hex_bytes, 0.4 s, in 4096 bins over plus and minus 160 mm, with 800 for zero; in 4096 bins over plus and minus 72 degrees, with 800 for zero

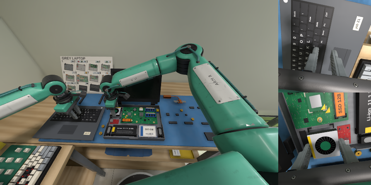R -152 481 370, 0 100 0, -3 0 -100, 59. L -353 445 313, 1 100 0, -4 0 -100, 26. Base. Camera 1341, 0 66 75, 100 0 0

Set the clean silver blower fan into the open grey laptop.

80A7CF89F8008008008D7800800800800800800C27800800800
